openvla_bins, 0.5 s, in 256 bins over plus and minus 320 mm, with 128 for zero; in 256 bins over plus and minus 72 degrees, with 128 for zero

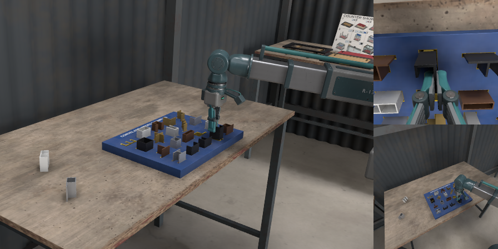R 89 9 1524, -6 93 36, -55 27 -79, 2. Base. Camera 1465, 6 -93 -36

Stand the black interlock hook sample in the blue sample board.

128 134 130 128 128 128 0 128 128 128
